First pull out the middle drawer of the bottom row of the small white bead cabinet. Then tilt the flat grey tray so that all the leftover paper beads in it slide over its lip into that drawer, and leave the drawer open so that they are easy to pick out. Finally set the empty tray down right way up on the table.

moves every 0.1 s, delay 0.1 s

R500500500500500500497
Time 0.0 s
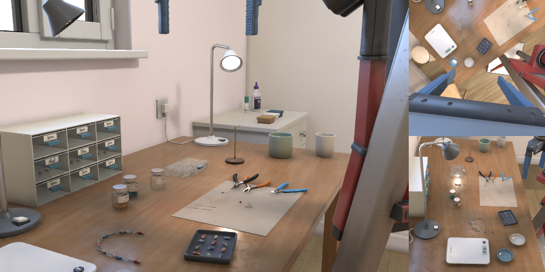C511 R505494407500600500595499530128e597436456

R499503504500499500500
R497508511501498501491
R494515522502496502500
R491522531503494503493
R488527538503493503500
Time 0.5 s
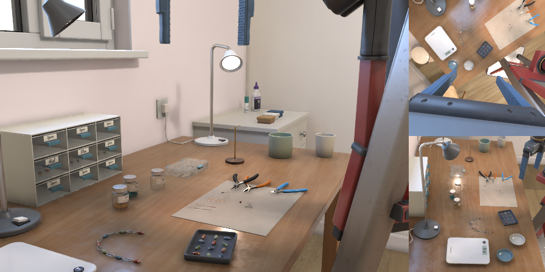C511 R502501415498600503594501535112e599435458

R486530541504493503493
R485530543504492503500
R484529543504492504493
R484529543504492504500
R483529543505492504493
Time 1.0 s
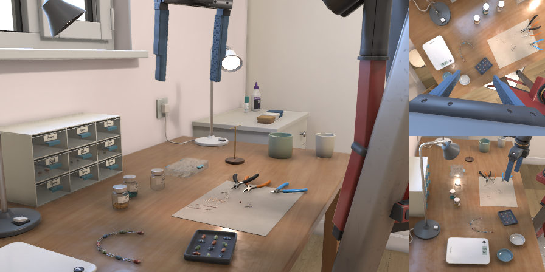C511 R494517438492599508587504549098e602435461

R482529543505492504500
R480528543505492504493
R479528543504492503500
R479528543504492504493
R478527542505492504500
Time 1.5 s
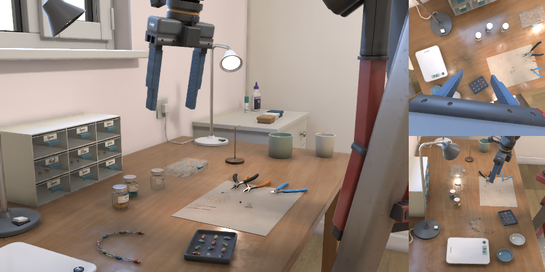C511 R484532461484598513578505562077e597435463

R477526541505492504493
R476526542504492504500
R476526542504492504493
R474525541505492504500
R473525541505492504500
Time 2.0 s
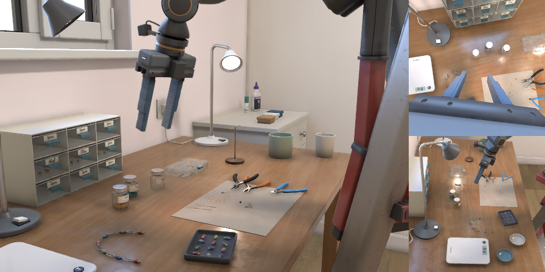C511 R471547484476596517568504573063e586438466

R472524540504492504500
R471524540504492504500
R470524539504492504500
R468524539505492504500
R468523538505492504500
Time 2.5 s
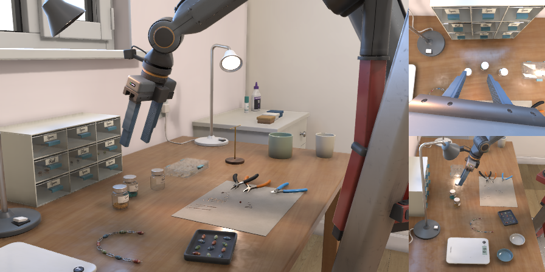C511 R456560505467593519555502583063e570443473

R467523537504493504500
R465524536503493504500
R464524534503494503500
R465524531503496502500
R467524526502498502500
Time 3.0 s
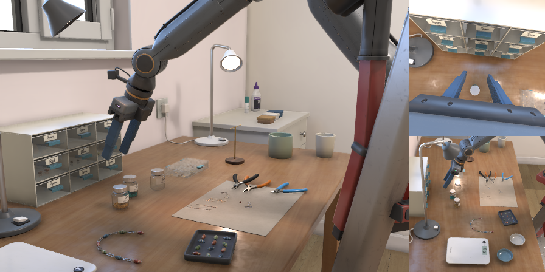C511 R438573524461590520545500589063e553455483

R473520519
R480515513
R488509507500499501500
hold
hold
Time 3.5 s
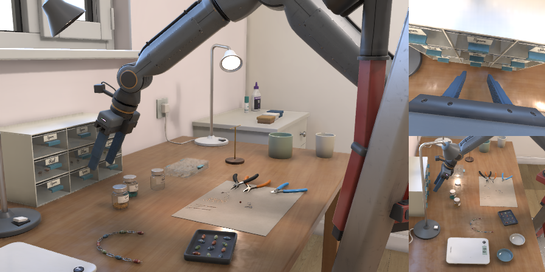C511 R429580530459589519544500590063e545463487

R500500499
hold
hold
R500500499
hold
hold
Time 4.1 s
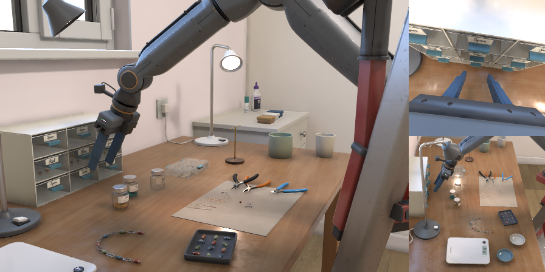C511 R429580530459589520544500590063e545462487

R500501500500500500497
R495506501
R490512502
R487517503
R486517503501499500497
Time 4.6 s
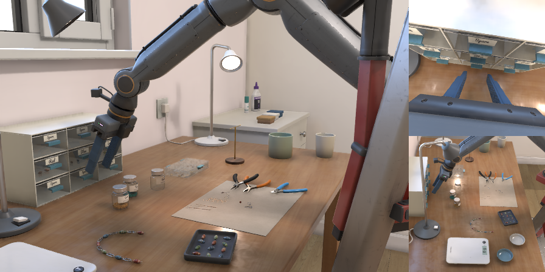C511 R426585531459589520544500590060e541466488

R487515503
R490511503
R492508504
R494506503
hold
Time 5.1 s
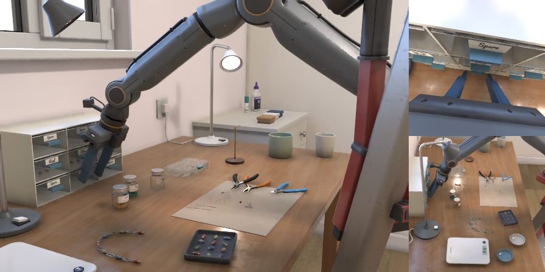C511 R421591532459589520543499590057e535473490

R499501500
R500500500500500501475
hold
hold
hold
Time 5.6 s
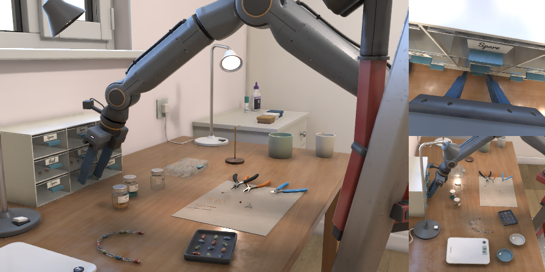C511 R420591532459589520543500590055e535473490

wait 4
R500500500500500500490
hold
R500499501
hold
hold
hold
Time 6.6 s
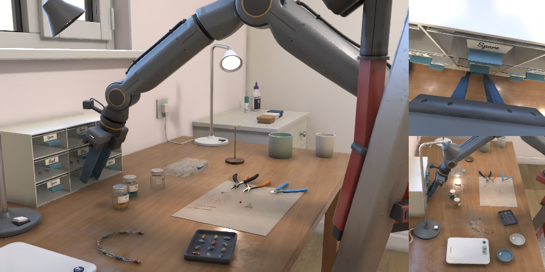C511 R420591533459589520543500590039e535473490

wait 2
R500505500
R501510499499500499500
R506510497498500497500
R514510493497500495500
R524510489496500491500
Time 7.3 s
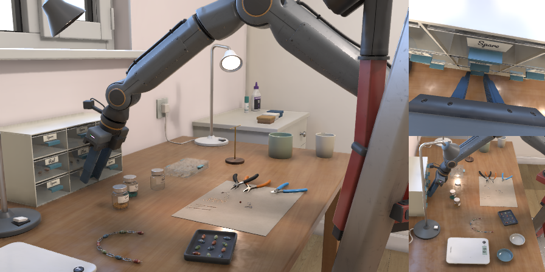C511 R422591532459589519543500590040e536472490

R530509486494500488500
R533509484494500487500
R533508484494500487500
R533508485494500487500
R531508485494500487500
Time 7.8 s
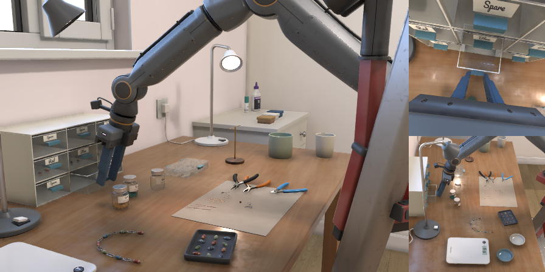C511 R437591524474596512543500590040e540467488

R527507488495500489500
R520507491496500491500
R512505495497500493500
R505503498
hold
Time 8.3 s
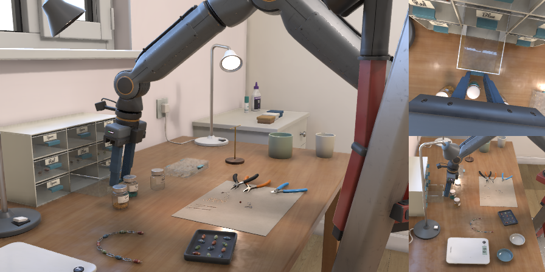C511 R445591521484598508543500590040e542465487

hold
R502503500499500498510
R502503500499500498506
hold
hold
hold
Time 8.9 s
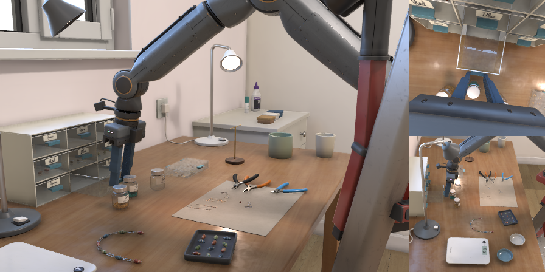C511 R445591521485599507543500590050e541466488

hold
hold
hold
R500495499
R500486499
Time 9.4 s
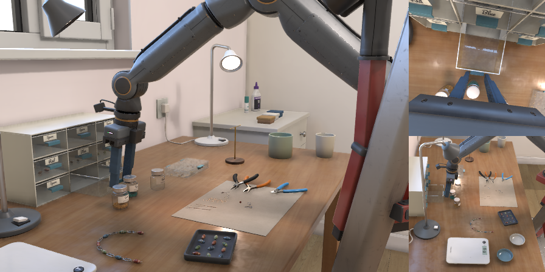C511 R445591521486599507543500590045e541466488

R503474497500499501500
R507464493500496501500
R513463487501491502508
R517472481501485502500
R520480477501481503519
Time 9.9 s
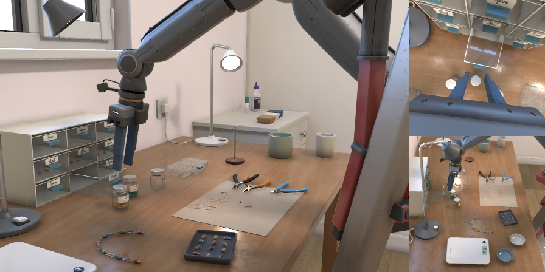C511 R450575515482598506531500595045e552456483

R522487475501481504500
R523490474501481504516
R523493473500481503500
R524495474500481503512
R524497473500481504500
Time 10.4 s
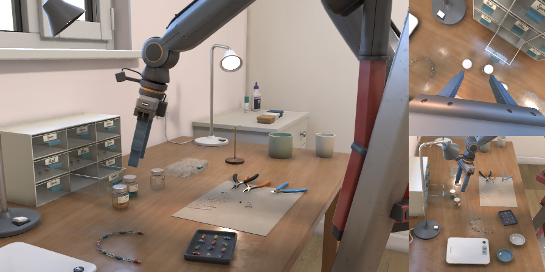C511 R462570502474597499495499600088e567445477

R524498472499481503512
R524499472499481503500
R525500473498481503511
R525501473498481503500
R524502473498481503507
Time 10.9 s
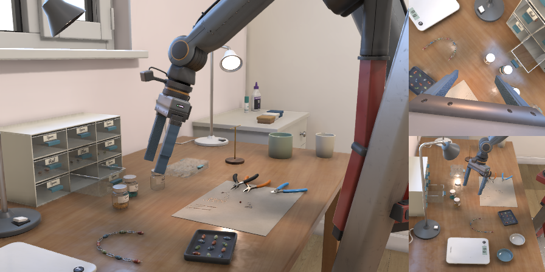C511 R475570487470595488461500592111e579440473

R525502472498480503500
R525503473498480503500
R525504472497481503500
R525504472497481503500
R526505472497481502500
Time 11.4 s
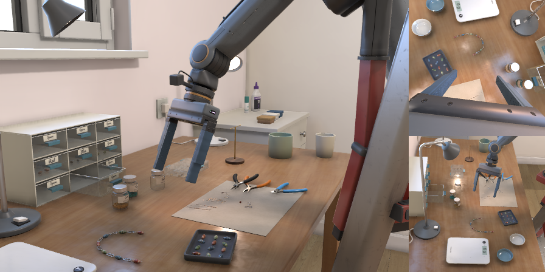C511 R488571472471592473431500572118e587437471

R526506472497480502500
R525507473497480502500
R525507473496481502500
R525509472496481501500
R524510473496481501500
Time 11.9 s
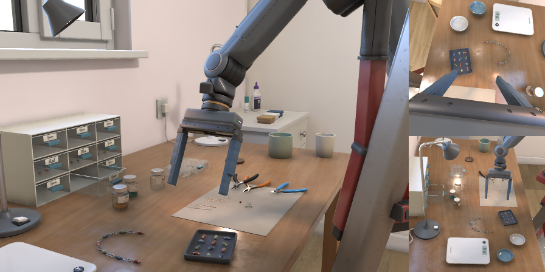C511 R502575457480589459410500543118e589437469

R521511476497483501500
R517510480497486501500
R513508485497489500500
R507505492498493500500
R503502497
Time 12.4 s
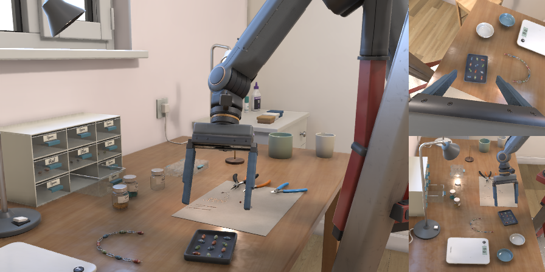C511 R510580447490587451402500521118e585438469

hold
R500500500
hold
R500505499
R499513498
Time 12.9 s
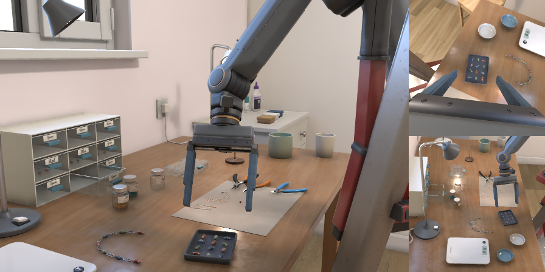C511 R510581447490587451402500520118e585438469

R498521496500500500495
R498525495500499500500
R499524496500499500492
R500520498
R500515499
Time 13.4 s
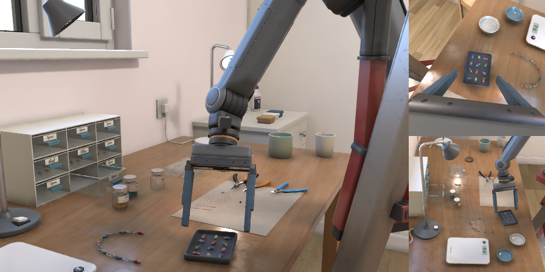C511 R510592445491586451402500519118e573442471

R500511499
R500508500
hold
hold
R500499500500500500476
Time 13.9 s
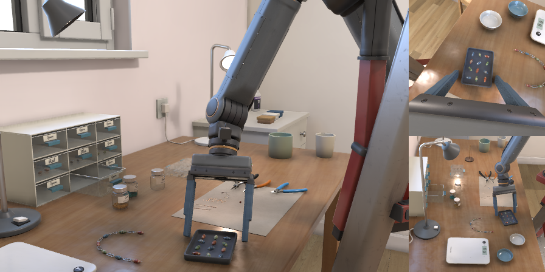C511 R510596445490586451402500519110e570443471

hold
R500500500
hold
R500499500500500500496
R500493500
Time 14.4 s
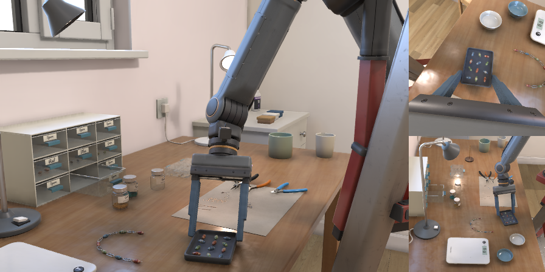C511 R510596445490586451402500519089e570443471

R500485500
R500477500
R501473500
R501475500500500500500
R500481500
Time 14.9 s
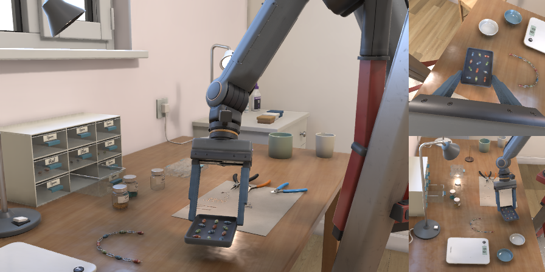C511 R510584445490587451402500520089e581439469

R499490500
R500497500
hold
hold
R498497502500503500500
R496493505500507500500
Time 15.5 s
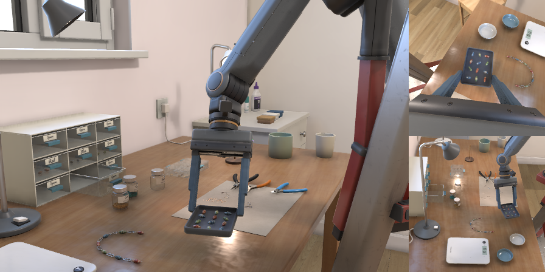C511 R510582445490587451402500520089e583438469

R494490509500510500500
R492489512500513500500
R489489515500516500500
R487489517500518500500
R486490518500518500500
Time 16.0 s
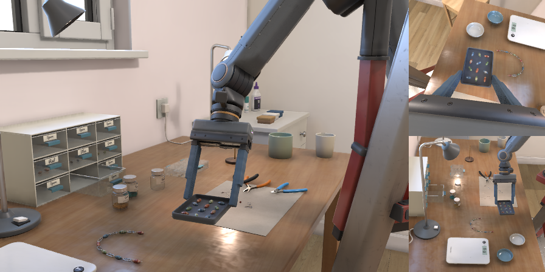C511 R505577451479587455409500543089e590437469

R486490518500518501500
R485491518500518501500
R485492518500519500500
R484493518500519500500
R484494517500518500500
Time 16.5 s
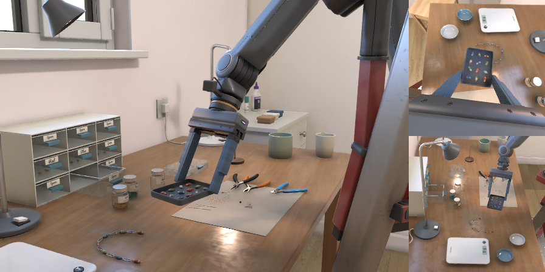C511 R497572461465587465430500571089e595436468

R484494517500518500500
R484495518500519500500
R484495518500519500500
R483496517501518500500
R483496517501518501500
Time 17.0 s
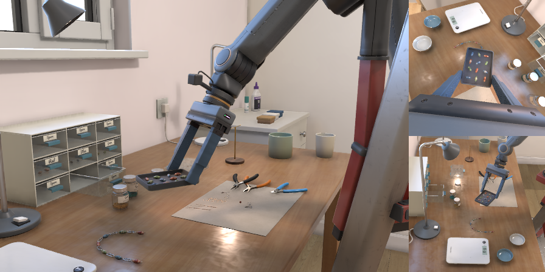C511 R488569470455587479458501591089e596436468

R483497517500519501500
R483497517500518500500
R483498516500517500500
R484498515500516500500
R485499514500516500500
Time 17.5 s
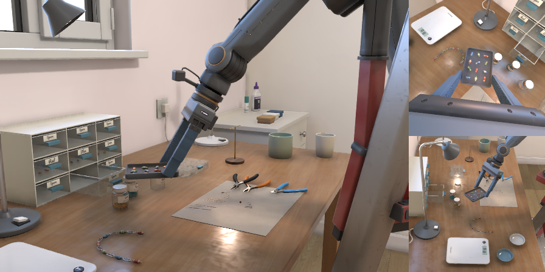C511 R479568479451587495490500599089e592436468

R485499513500515500500
R485499513500515501500
R485499513500515501500
R485501514500515500500
R483501515500516500500
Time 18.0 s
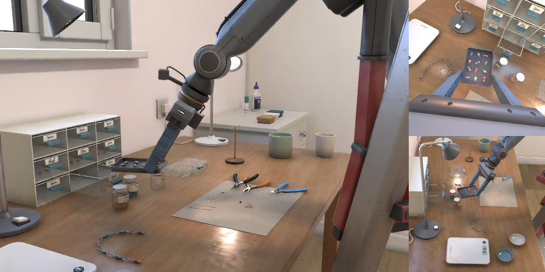C511 R471568486451587509517500598089e585438468

R481501516500518500500
R479501517499519500500
R479501518499519499500
R479502518498518498500
R478502516497518497500
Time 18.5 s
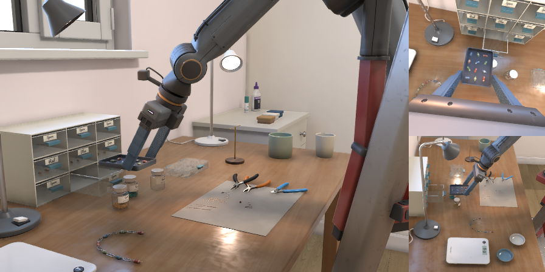C511 R460569495458588523548500588089e572442469

R478503516496518496500
R478503516495517496500
R478504516494516497500
R478505515494515497500
R478507515495513497500
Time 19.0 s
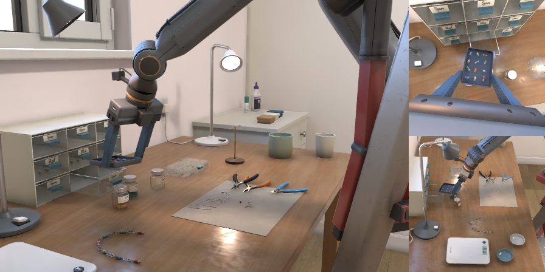C511 R448571504473593526574503567089e556451473

R478508514496510498500
R481508512497506499500
R485506508
R492504504
R498501501500500501500
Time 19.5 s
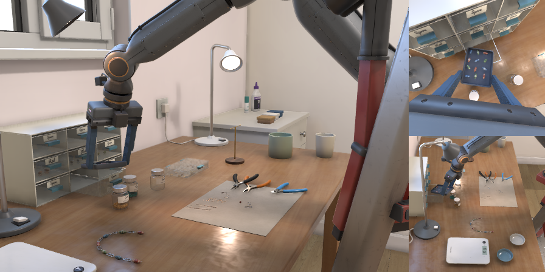C511 R439575510479595524582504557089e546459476

hold
R500499500
hold
R500498501497500499500
R501497501493500498500
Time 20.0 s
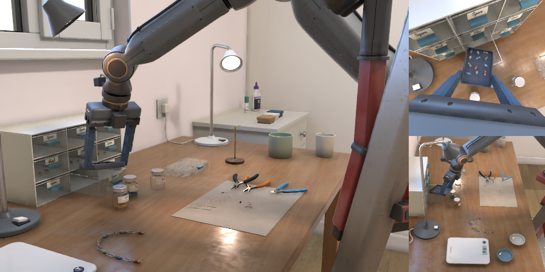C511 R438575510479595523582505557089e546459477

R500495503489499498500
R500493503486499497500
R499492504483499497500
R498492505481499498500
R497492506481500499500
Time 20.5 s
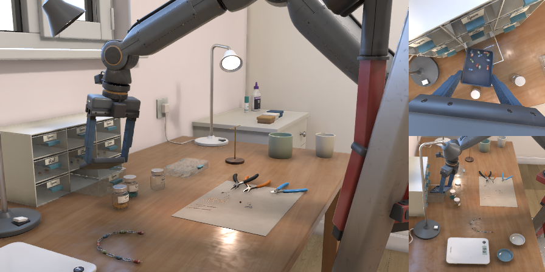C511 R438571512483599499582515555089e544463486

R497493506481500500500
R497494507481500500500
R497494509481500501500
R498495509481500502500
R499495508481501502500
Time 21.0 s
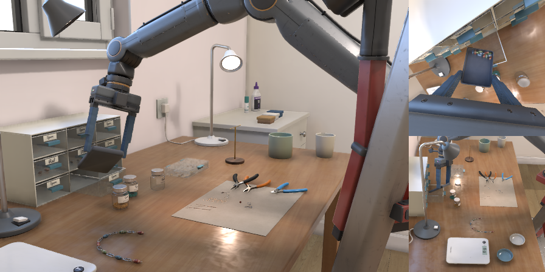C511 R437568516483592465582533547089e540472499

R499496508481501503500
R500496508481501504500
R501496507481502504500
R501497506481502504500
R502496507482502504500
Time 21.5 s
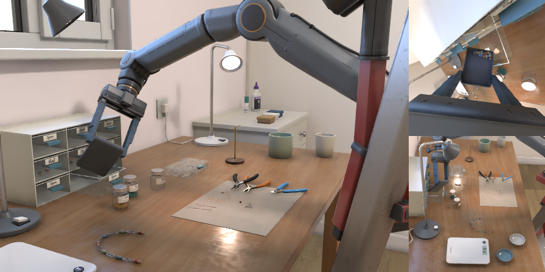C511 R436566520476573436580552529089e538483513

R503496507482503504500
R503494505482504505500
R503495504482505505500
R503496504482505505500
R503496504482505504500
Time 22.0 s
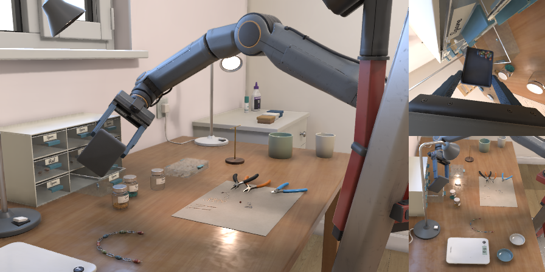C511 R438563523466546418576565504089e539491522

R503496504482506503500
R502495504482506502500
R502494505482506502500
R502494506482506502500
R502493505483505502500
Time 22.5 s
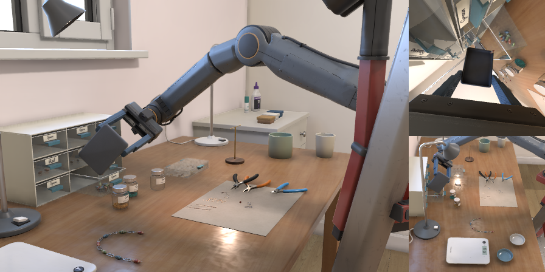C511 R439560525454515412571565474089e540497528

R502495505485505502500
R502495504488504501500
R502497502492502501500
R500498500496501500500
R500499500
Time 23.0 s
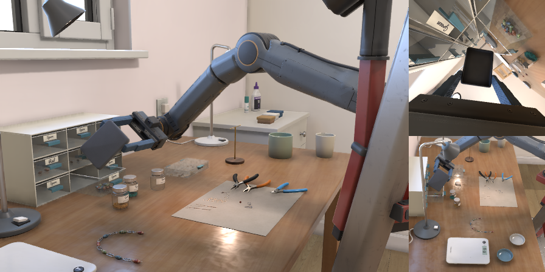C511 R440558527448495415567559455089e540500530

hold
hold
R501497499503498500500
R503493498506496499500
R505489495510493499500
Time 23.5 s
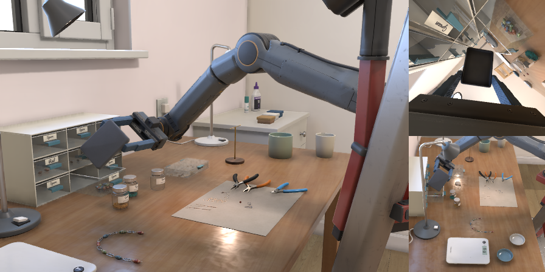C511 R440557527449497414569559458089e541499530

R506488493512492498500
R506487490514491498500
R506488488515490499500
R506490486516489500500
R505492484516489500500
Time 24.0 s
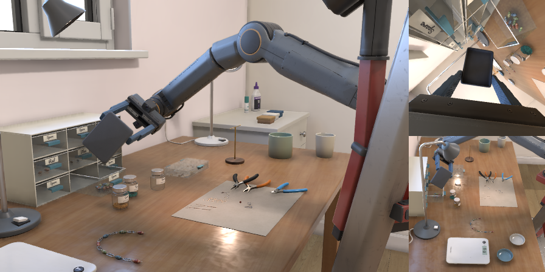C511 R443551522464520409575564485089e541491524

R504494482516489501500
R503496482516489501500
R503497481516489502500
R502498481516490503500
R501500481516490503500
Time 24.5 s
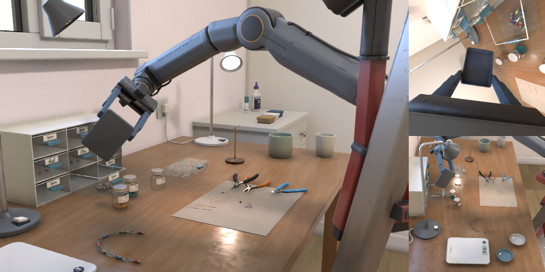C511 R445549512482546413573566520089e540482515

R500501481516489503500
R500502481515489504500
R500503482515490505500
R500504482515490506500
R500504482515489506500
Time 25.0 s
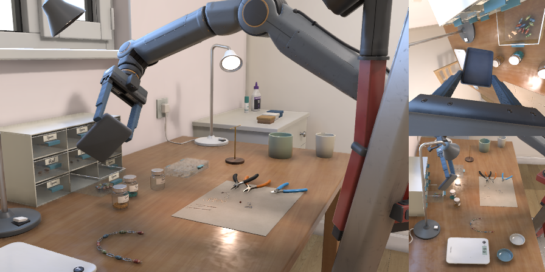C511 R445550502493569428561560551089e540474503

R500504482514489507500
R499505482514490507500
R500506482514490508500
R499507483514490508500
R499507484513490509500
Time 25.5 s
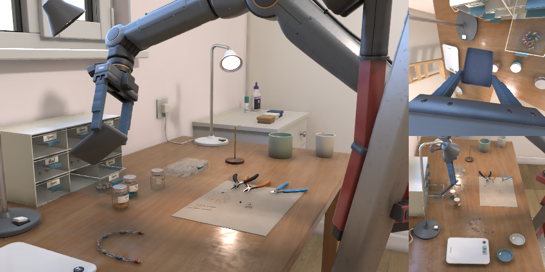C511 R445553493495585447540550577089e544465491

R498508484512490510500
R499508484512489510500
R499509484512489510500
R499510485512490511500
R499510486511490512500
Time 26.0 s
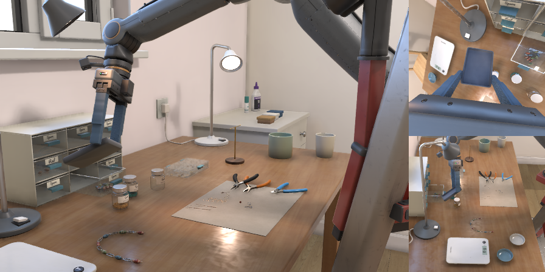C511 R444558484487593466515536592089e550456481

R498511486511490512500
R498512488510490512500
R498513488510489513500
R498513489509489513500
R498514489508490513500
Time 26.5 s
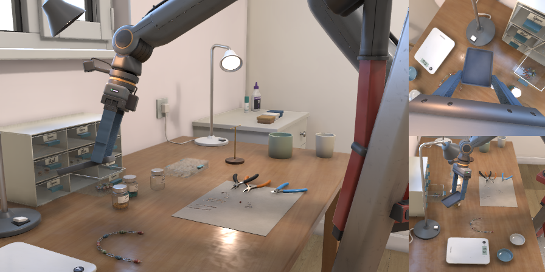C511 R443565477471594480490517598089e557450474

R498516489508490514500
R498523487507491514500
R497530485506492512500
R496537485503495507500
R497540487501498502500
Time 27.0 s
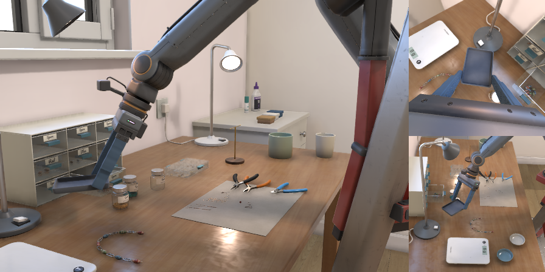C511 R441577470453587486471500596089e556451471

R498535491
R499526495
R500519498
R500515499
R501512500
